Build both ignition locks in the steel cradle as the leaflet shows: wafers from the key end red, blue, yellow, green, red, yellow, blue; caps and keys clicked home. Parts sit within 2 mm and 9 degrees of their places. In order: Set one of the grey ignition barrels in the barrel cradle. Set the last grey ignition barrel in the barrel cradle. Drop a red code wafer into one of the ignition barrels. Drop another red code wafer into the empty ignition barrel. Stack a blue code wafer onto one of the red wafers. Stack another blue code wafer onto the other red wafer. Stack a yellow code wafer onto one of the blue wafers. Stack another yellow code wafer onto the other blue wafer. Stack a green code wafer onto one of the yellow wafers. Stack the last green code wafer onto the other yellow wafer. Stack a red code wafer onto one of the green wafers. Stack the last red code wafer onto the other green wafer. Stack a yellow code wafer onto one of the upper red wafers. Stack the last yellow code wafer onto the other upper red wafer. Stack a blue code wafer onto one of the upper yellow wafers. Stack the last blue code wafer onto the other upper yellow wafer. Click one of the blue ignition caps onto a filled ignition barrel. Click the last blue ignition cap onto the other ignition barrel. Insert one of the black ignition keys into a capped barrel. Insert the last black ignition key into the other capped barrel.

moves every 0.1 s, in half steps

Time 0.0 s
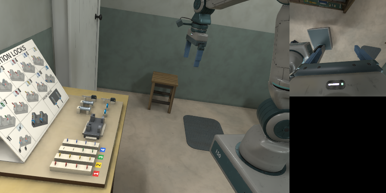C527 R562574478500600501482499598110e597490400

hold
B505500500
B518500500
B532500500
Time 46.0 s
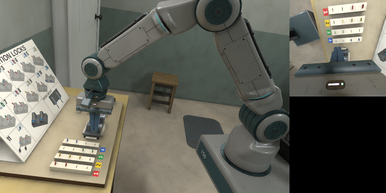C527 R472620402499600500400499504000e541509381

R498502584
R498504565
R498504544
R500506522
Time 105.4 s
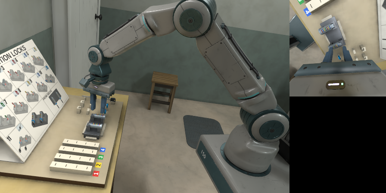C527 R470623434499600501408499539032e534517395

R508500517500538500500
R507500519500538500500e494504494
R508500517500536500500e494504494
R506500516500536500500e495504497
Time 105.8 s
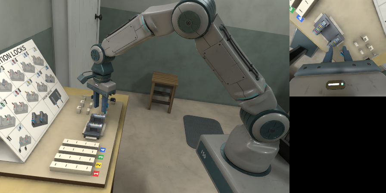C527 R471622437499600501422499562032e534517394

R508500517498536499500e497506498
R508502517498536499500
R508504517500536500500
R506504516500538500500
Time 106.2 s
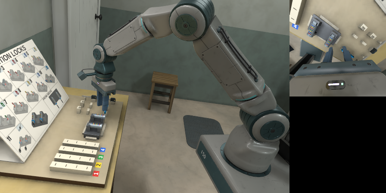C527 R473623441500600501441499581032e533519394

R506506516500538500500
R508506517500536500500
R508506517500536500500
R508508517500536500500
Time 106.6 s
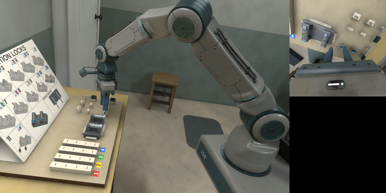C527 R474624445500600501465499594032e531520394

R508508517500536500500
R508510517500536500500
R508510517500538500500
R506514516500536500500
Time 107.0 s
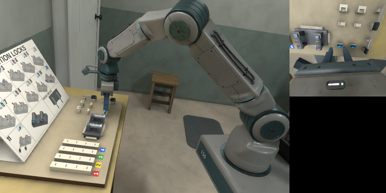C527 R476626448500600501491499600032e530522395

R504514512500528500500
R502514508500520500500
R502512504500510500500
R502510501e493508496
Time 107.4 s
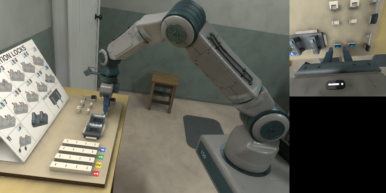C527 R477629450500600501504499600032e528524395

hold
hold
hold
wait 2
R500512500
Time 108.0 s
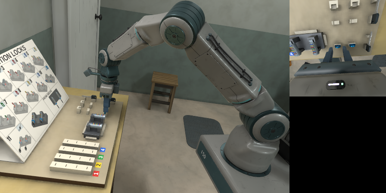C527 R477630450500600501503499600032e528525394

R500522500
R500520500
R500510500
R500504500
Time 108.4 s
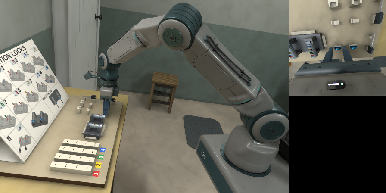C527 R477633450500600501503499600032e527526395

hold
R500500500500500500468
hold
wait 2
R500498500
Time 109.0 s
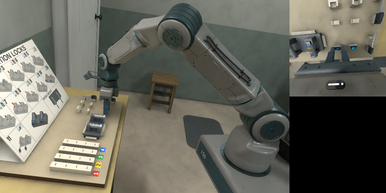C527 R476633450500600501503499600021e526526395

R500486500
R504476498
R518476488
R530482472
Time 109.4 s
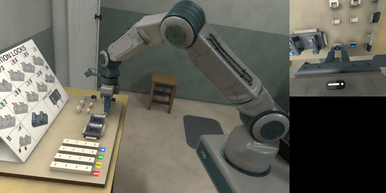C527 R478630449499600501503499600021e529523394

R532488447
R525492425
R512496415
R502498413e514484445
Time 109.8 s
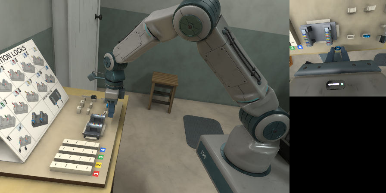C527 R483628435499600501503499600021e534516386

R493500412
R489502414
R490502431
R493500455
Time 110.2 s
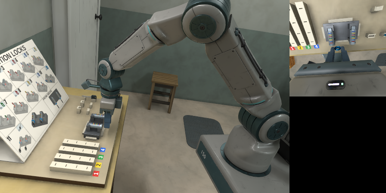C527 R481628418499600501503499600021e536515376

R493500478
R492500495
hold
R497500501
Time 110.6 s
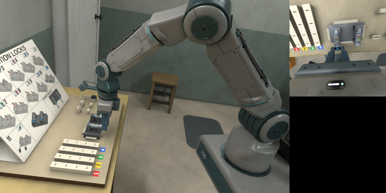C527 R480628415500600500503500600021e536515374

hold
hold
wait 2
R498500499
R496500500
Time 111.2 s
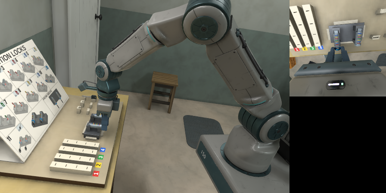C527 R479628415499600500503500600021e536515374

R493500500
R490500501
R487500501
R487500501
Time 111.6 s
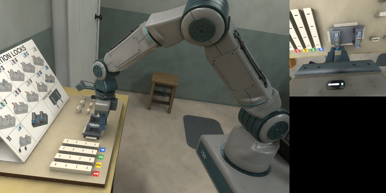C527 R478628415500600500503500600021e535516374

R487500501
R487500501
hold
hold
hold
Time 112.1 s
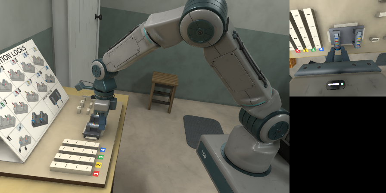C527 R477628415501600500503500600021e534517374

R496500500
R500500500501500503510
R500500500501500503509
hold
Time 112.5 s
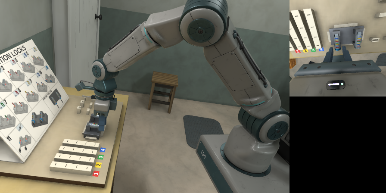C527 R477628415500600501503500600030e535516374

hold
R502498501
R504484500
R507470504500500500503
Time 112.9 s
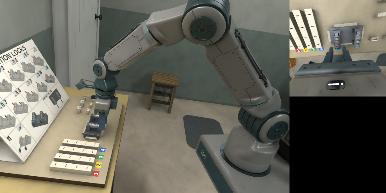C527 R478626415499600501503499600030e536516374

R504470527498500499500
R500482555499500497500
R497492586e479516539
R497496603e476522551
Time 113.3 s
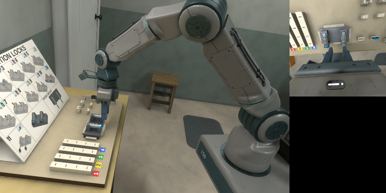C527 R478622428501600500503500600033e535515379

R498498613e476524563
R499502616e478526567
R498510613e477532569
R500518607e478538567
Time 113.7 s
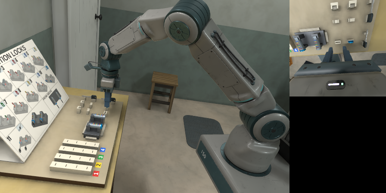C527 R477623452501600500503500600033e530521393

R499526585501500503500e480536556
R499532557e486532541
R498526525
R500516507
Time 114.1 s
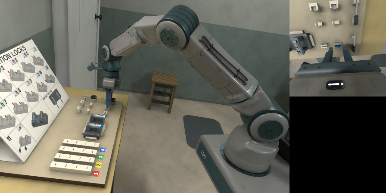C527 R477629463500600500503500600033e526528402

hold
R500502500
hold
R500500500
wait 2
R500512500
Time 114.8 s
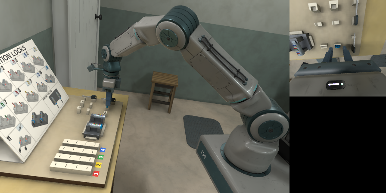C527 R477630463500600501503499600033e526528403

R500524500
R500522500
R500512500
hold
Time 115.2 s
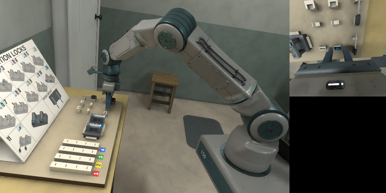C527 R477633463500600501503499600033e525530403

hold
R500500500500500500467
hold
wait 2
R498498499
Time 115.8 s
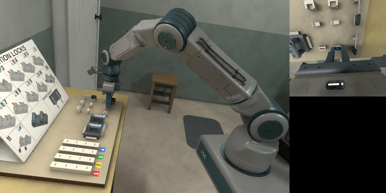C527 R477633463500600501503499600021e525530403

R500486500
R504474498
R520474484
R536482464
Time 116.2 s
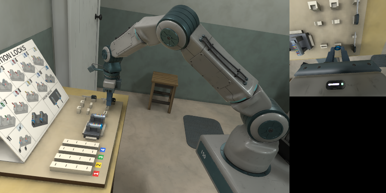C527 R479630462500600501503499600021e527527402

R534488434
R522492407
R506498392e515472429
R493500393
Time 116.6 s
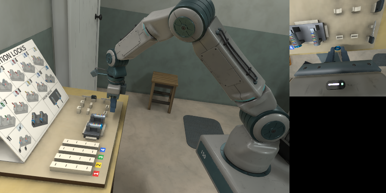C527 R484628444499600501503499600021e532519390

R490502417
R490500446
R490500475
R491500492
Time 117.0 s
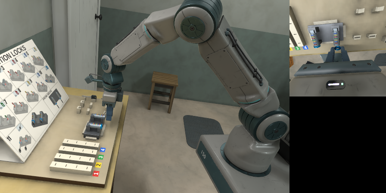C527 R481628431500600501503499600021e534517383

R494500498
hold
hold
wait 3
R499502502
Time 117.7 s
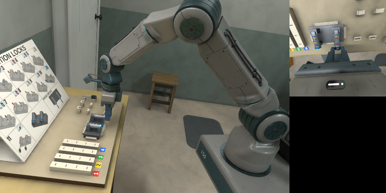C527 R481628431500600500503500600021e533517383

R494502501
R493500500
R490498501
R488500500
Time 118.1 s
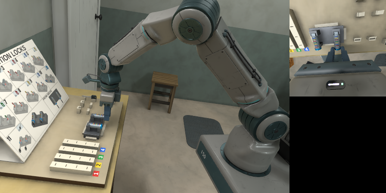C527 R479628431500600500503500600021e532518383

R487500501
R487500501500502500500
R487500501
hold
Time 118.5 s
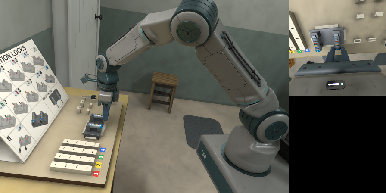C527 R478628431501600500504500600021e531520383

hold
R494500501
R500500500501500503510
R502500501501500503509
hold
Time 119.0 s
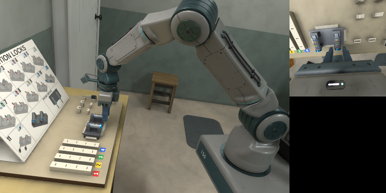C527 R478628431500600500504500600030e532519383

hold
R500498500
R503484499
R505470503500500500486
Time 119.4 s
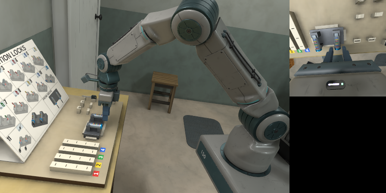C527 R478627431500600500504500600030e533518383

R505470525500500504500
R504482553499500509500
R503490583500500512500
R504494600500500514500
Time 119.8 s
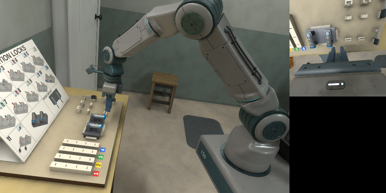C527 R479623441495600500504500600016e535516389

R503498609502500516500e500508567
R503500609502500516500e500512567
R501508608502500516500e501518572
R504516605502500516500e501522575
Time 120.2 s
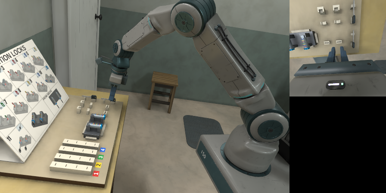C527 R480623464484599501504499600016e535518404

R503526583500500514500e501522565
R503528554500500512500
R501524524
R499514509
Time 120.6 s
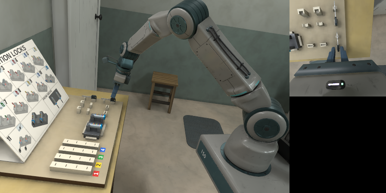C527 R481628477476597501504500600016e535523415

R498506499502500501500
hold
hold
hold
hold
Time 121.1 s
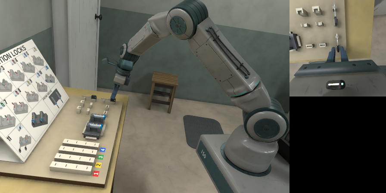C527 R480629477476597502503499600016e534523415

R502514501
R502526501
R500526500
R500514500
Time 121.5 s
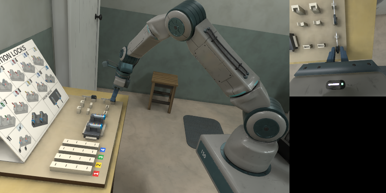C527 R480633477476597502504499600016e533525416

hold
hold
R500500500500500500484
hold
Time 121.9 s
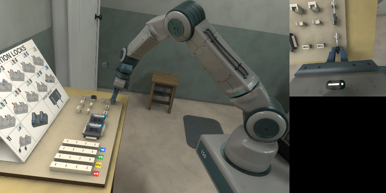C527 R481634477476597502503499600005e533525416

hold
hold
R500498500
R500486500
R502476497
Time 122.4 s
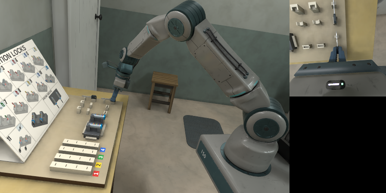C527 R481633477476597502504499600006e534524416

R520476484
R539484466
R549486439
R547490416
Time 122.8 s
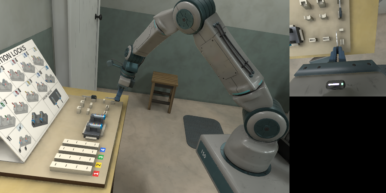C527 R487629470476597502504499600006e539517412

R537494402
R528496399e528462442
R517498397
R511500395
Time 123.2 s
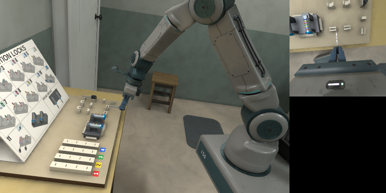C527 R493628449476597502504499600006e546508400

R505502393
R502502394
R499502395
R496502400
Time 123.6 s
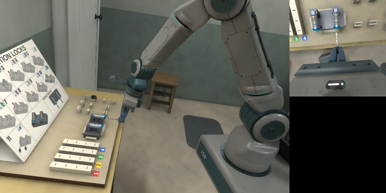C527 R494628427476597502504499600006e550503390

R495502420
R496500447
R495500475
R493500493
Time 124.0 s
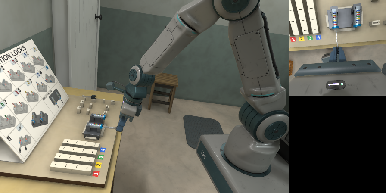C527 R493628415476597502504499600006e552502383

R493500500
hold
hold
R500500500
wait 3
R497500501
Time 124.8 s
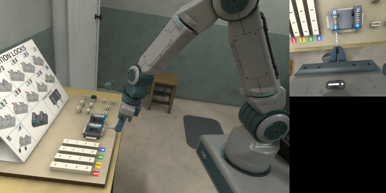C527 R492628415476597501504500600006e551502383

R494500501
R493500500e492504490
R490500501
R488500500
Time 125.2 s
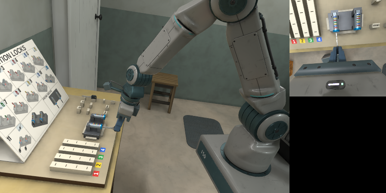C527 R491628415476597501504499600006e550503382

R487498501
R487498501
R488502500
R490500501
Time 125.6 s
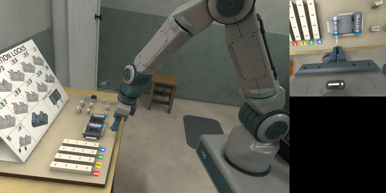C527 R488628415476597501504499600006e549504381

R490500501
R488500500
R488500500
R487500501
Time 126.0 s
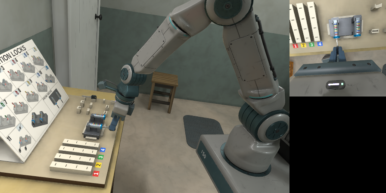C527 R486628415476597501504499600006e547505381

R487500501
R486500500
R484500499
R483500501
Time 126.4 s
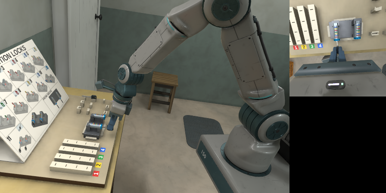C527 R484628415476597501504499600006e546506380

R486500500
R484500499
R483500501
R483500501
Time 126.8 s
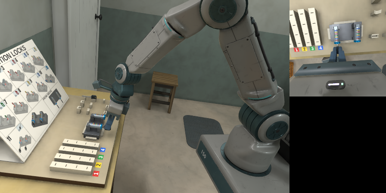C527 R482628415476597501504499600006e545507380

hold
R491500499
hold
hold
R496500500
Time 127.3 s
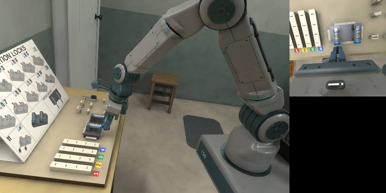C527 R481628415476597501504499600006e544507380

R500500500501500503510
hold
hold
hold
R503496499
